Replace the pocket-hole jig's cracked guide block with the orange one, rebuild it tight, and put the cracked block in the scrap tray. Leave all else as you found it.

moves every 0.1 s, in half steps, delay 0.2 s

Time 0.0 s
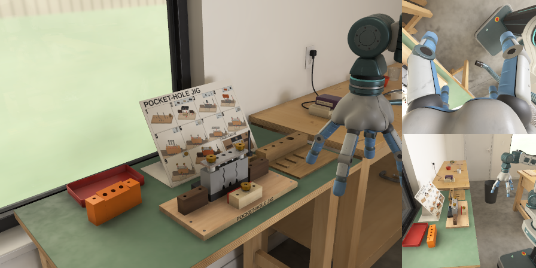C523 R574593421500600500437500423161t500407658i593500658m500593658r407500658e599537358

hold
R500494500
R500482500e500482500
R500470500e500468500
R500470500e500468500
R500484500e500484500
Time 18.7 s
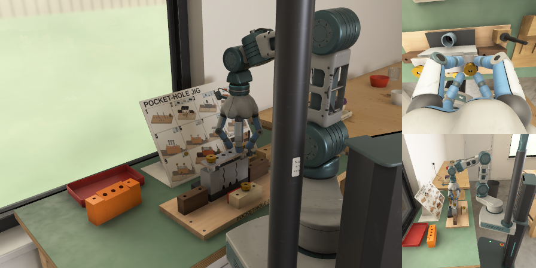C523 R526620518500600500597500475037t500472657i528500657m500528658r472500657e572532467

R500500500
Ri499500500m500499500
Rt500504500i495500500m500495500r504500500
hold
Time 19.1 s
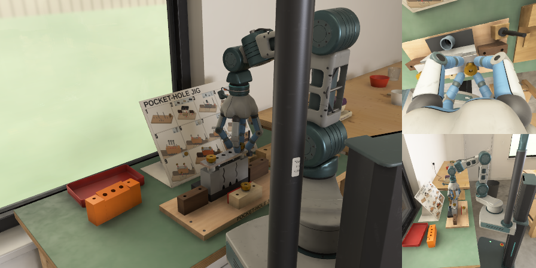C523 R526620519500600500596500472037t500472657i528500657m500528658r472500657e572532467

R500500500500498500500t500504500i495500500m500495500r504500500
R500500500500496500500t500504500i499500500m500500499r504500500
R500500500500482500500t500504500r504500500
R500500500500458500500t500504500i500500499r504500500
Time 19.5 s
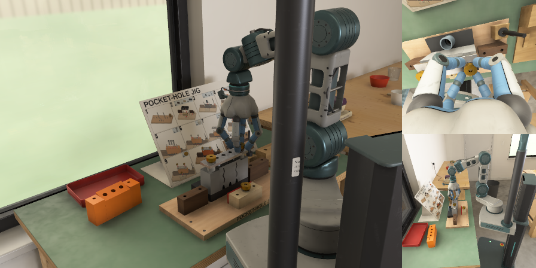C523 R527620519500600499596500473030t500477657i524500658m500525658r477500657e572532467

R500500500500428500500t500504500r504500500
R500500500500402500500t500504500r502500500
R500500500500388500500t500500499i499500500
R500500500500384500500t500503498i493500498m500493498r507500497
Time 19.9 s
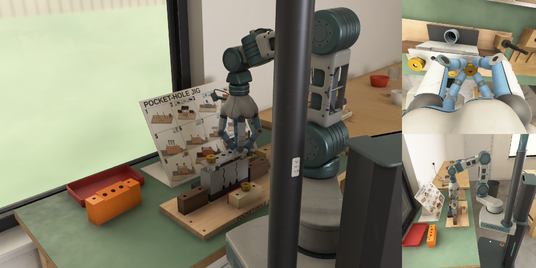C523 R526620518500600499598500522027t500481658i525500657m500526657r479500658e572532468

R500500502500382502500t500507496i487500495m500487495r513500493
R498500502500382502500t500509496i485500493m500484493r517500491
R498498502500382502500i487500494
R496498503500382500500
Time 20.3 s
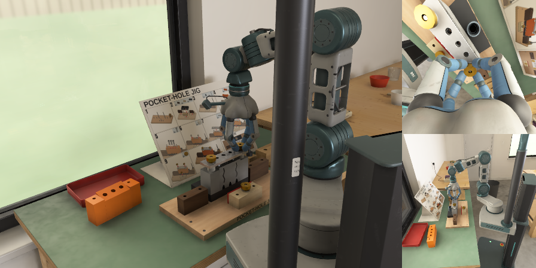C523 R527620518500600500547500588024t500482656i522500657m500525657r480500657e574532469

R495498503500382500500r516500492
R495498503500384502500
R493498504500382502500
R493498504500382502500
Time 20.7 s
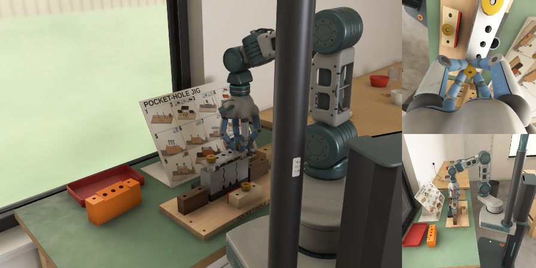C523 R528620518501600499454501589024t500482656i522500657m500525657r480500657e575532469

R490498502500382502500
R488498502500380502500
R488498500500380502500m499487494
R487498499500382502500
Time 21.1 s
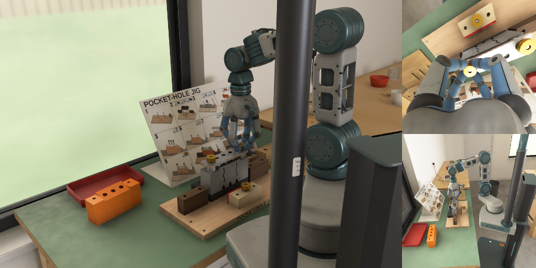C523 R528620519501600499405501532024t500482657i522500657m500524656r480500657e575532470

R487498499500382502500m499488495
R489498496500380502500m499488495
R489498496500380502500m498488495
R489498494500380500500m498489495
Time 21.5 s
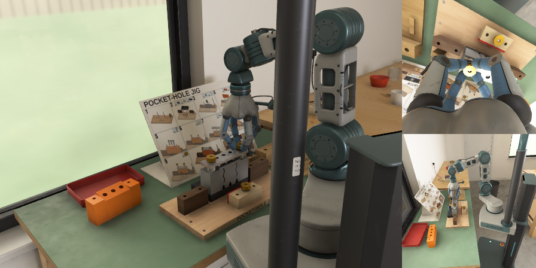C523 R528620519500600500414500449023t500481657i522500657m500523656r480500657e575532471

R491498494500380500500m498489495
R493498493500382502500m498489495
R494498493498388502500m498489495
R494498493498400500500m498489495
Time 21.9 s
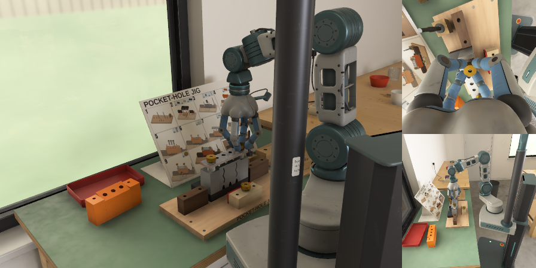C523 R527620519500600500483500401023t500481657i522500657m500523656r481500657e576532471

R494498493500430500500m498489495
R496498493500468500500i486499494m498489495
Ri486499493m498489495
Ri486499494m498489496
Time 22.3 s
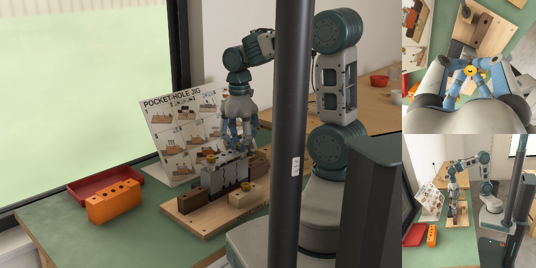C523 R527620519500600500534500406023t500481657i523500657m500523656r481500657e576532471

R500500498500500500500i486499493m498489495r515499492
Ri486499493m498489495r515499492
Ri486499494m498489495r515499493
Ri486499494m498489495r515499492
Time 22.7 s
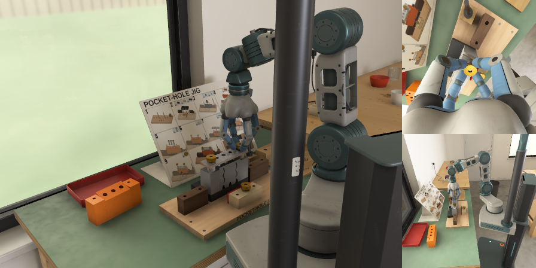C523 R527620519501600500535500406023t500481657i523500657m500524656r481500657e575532471

Ri486499494m498488495r515499492
R500500500500500500500i486499494m498488495r515499492
Ri486499494m498488495r515499492
Ri486499494m498488495r515499492
Ri486498494m498488495r515499492
R500500498t500505498i491499496m499492497r510499495
R499500496500504500500t500501499i498500499m500498499r502500499
R498498492500512500500t500498500i502500500m500502500r498500500
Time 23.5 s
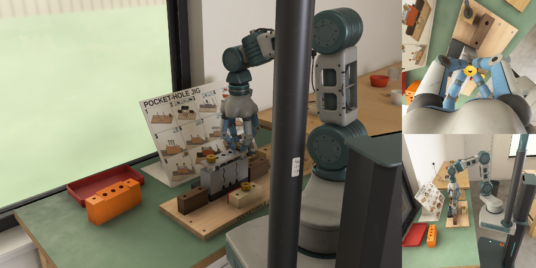C523 R527620519501600500535500406023t500482657i523500657m500524657r481500657e575532471

R497498495498534500500t500497500i504500500m500504500r496500500
R499500496498560500500t500496500i504500500m500505500r495500500
R500500498500588500500m500502500
R500500500502608500500m500499500
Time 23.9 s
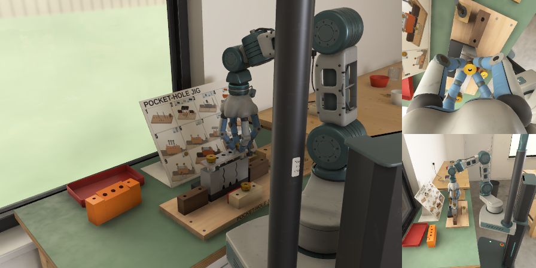C523 R527620519500600500511500401031t500477657i527500657m500527657r477500657e575532471

R500500500500616500500i499500500
R500500500500618500500t500501499
R500500500500616500500
R500500498500616500500
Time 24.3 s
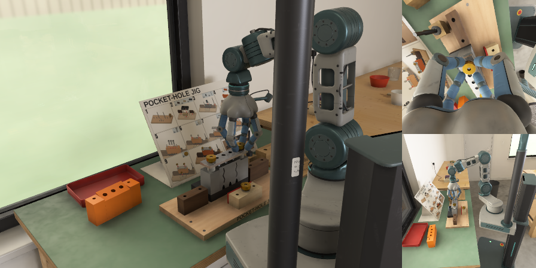C523 R526620519500600500434500425033t500475657i527500657m500526657r475500657e575532470

R500500498500618500500
R500500498500618500500
R500500500500618500500t500502499
R500500500500616500500t500503499
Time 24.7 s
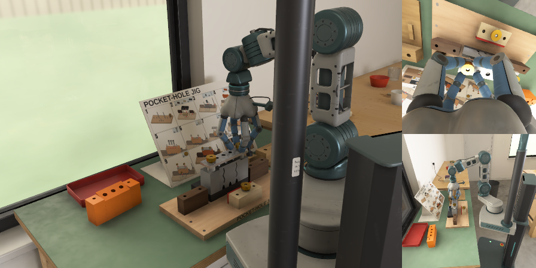C523 R527620519500600500400500502033t500474657i527500657m500526657r475500657e574532469

R498500500500616500500e498500502
R498498500500618500500
R500498500500618500500
R498500500500616500500
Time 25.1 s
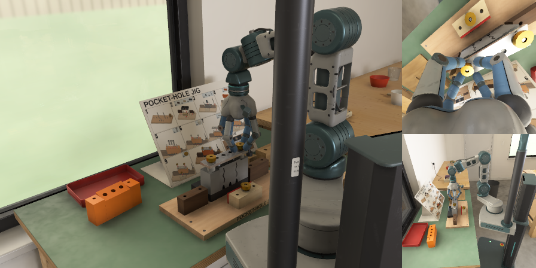C523 R527620519500600500437500577031t500476656i527500657m500526657r474500657e574532469

R500500500500616500500r502500499
R502500500500618500500t500499501
R500500498500618500500
R498500500500618500500r502500499
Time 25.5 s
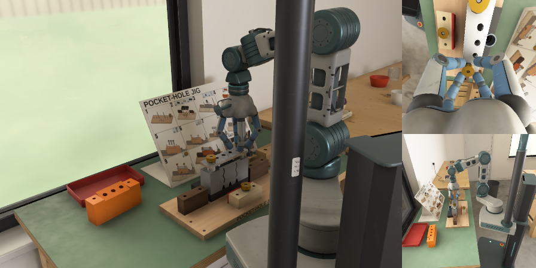C523 R527620519501600500518500598030t500477656i527500657m500526657r474500657e572532468

R500500500500616500500
R502500500502616500500m500499500r501500500e496500493
R500500500502618500500
R500500500500614500500r500500501
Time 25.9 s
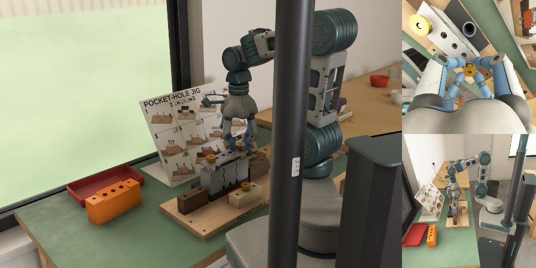C523 R526620519500600500586500550032t500476657i527500657m500527657r475500657e570532466

R498500500500604500500
R500500500500582500500
R500500498500546500500
hold
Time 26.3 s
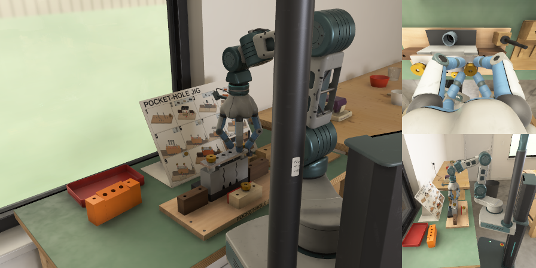C523 R527620519500600500598500478032t500476657i527500657m500527657r475500658e567532464

hold
Rt500501500i498500500m500498500r503500500
Rt500504500i496500500m500496500r505500500
R500500500500496500500i495500500m500501500r505500500
R500500500500492500500t500504500i501500500m500501500r505500500
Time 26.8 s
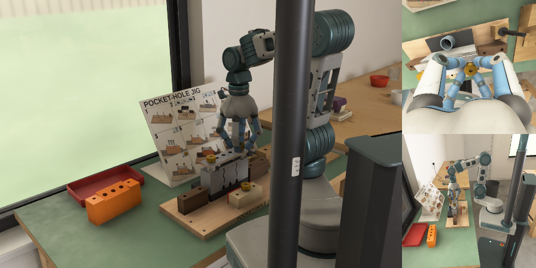C523 R526620518500600500596500472031t500476657i526500657m500526657r476500658e567532463

R500500500500472500500t500504501r505500500
R500500500500446500500t500502500r501500499
R502500502500418500500t500502499i492500498m500493498r506500497
R502500502500396500500t500505496i486500495m500486495r512500494
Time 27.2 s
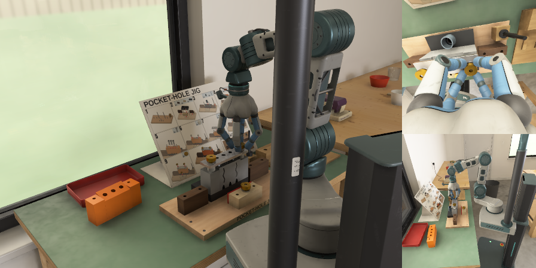C523 R526620518500600500600500493027t500481658i527500658m500527658r480500658e568532464

R500500502500384502500t500508495i482500492m500482492r517500491
R498498502500380502500i486500494
R499498504500382502500
R497498505500382500500t500506497m500485493r516501492
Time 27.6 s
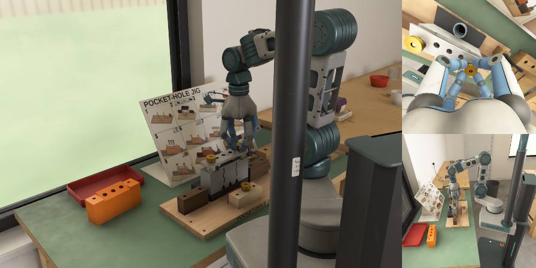C523 R527620518500600500581500558024t500483656i522500657m500526657r481500657e570532466

R495498505500382502500r516501492
R493498506500380502500m499485493r516501492
R493498506500380502500
R491498504500380502500m499484493r516501492
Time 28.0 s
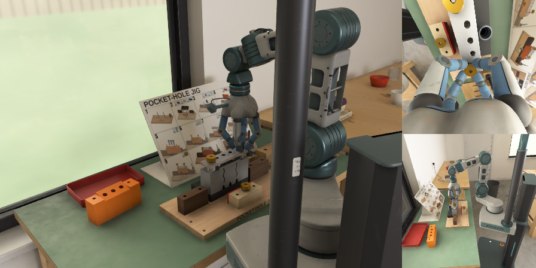C523 R528620518501600499509500600024t500482656i522500657m500525657r480500658e572532467

R488498502500380502500
R488498502500380502500i488501495m499485494r517501492
R488498500500380502500i488501495m498485494r517501492
R487498499500380502500i488501495m498485494r517501492
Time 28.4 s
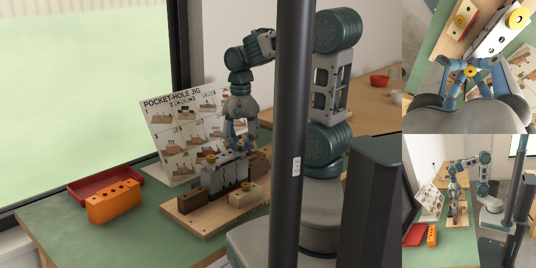C523 R528620519501600500430501571024t500482656i522500657m500525657r480500658e574532468

R487498497500380502500m498486494r517501492
R487498497500380500500i487501494m498486493r517501491
R489498494500380500500i487501494m498487494r517501491
R491498496500380500500i488501494m497489495r517501491
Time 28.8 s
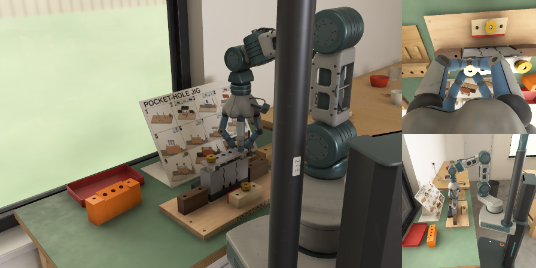C523 R528620519500600500400500492024t500481657i522500657m500523656r480500658e574532469

R491498496498380500500m497490496r517501492
R493498495498380500500t499509496m497490496
R493498495500380502500m497490496r518500491
R495498495500382502500m497490495
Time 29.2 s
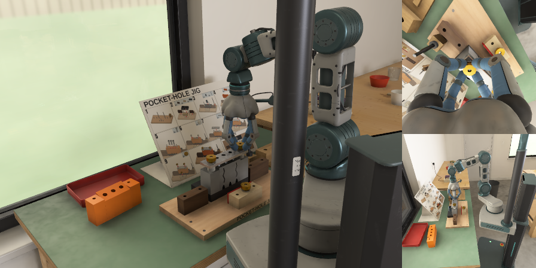C523 R527620519501600500441500419023t500480657i522500657m500522656r480500658e574532470

R495498495500392500500m497490495
R497498495500408500500m497490495
R497498495500444500500t499509496m497490495
Rt499509496i487499494m497490495
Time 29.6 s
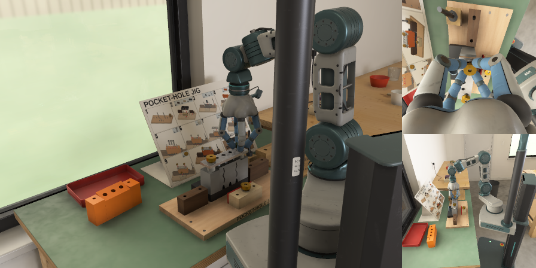C523 R527620519501600500518500402023t500481657i523500657m500523656r481500657e575532470

R497498496498496500500t499509496i487499494m497490495
Ri487499494m497490496
Ri487499494m497490496
R500500498i487499494m497490496r517499491
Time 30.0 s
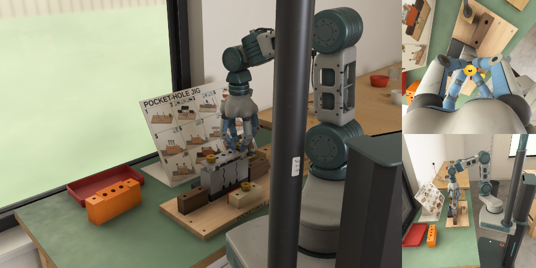C523 R527620519500600500534500406023t500481657i523500657m500523656r481500657e575532471

Ri487499494m497490495r517499491
Rt499508496i487499494m496489495r516499491
Rt499508496i487499494m496490495r516499491
R500500500t499508496i487499494m496490495r516499491
Rt499508496i487499494m496490495r516499491
Ri487499495m496490496r516499492
Ri488498495m496490496r516499492
Rt499508497i488499495m497490496r516499492
R500498498t500504499i494499498m498495499r508499497
R497498496500504500500t500499500i501500500m500501500r499500500
R497498495500520500500t500498500i502500500m500502500r498500500
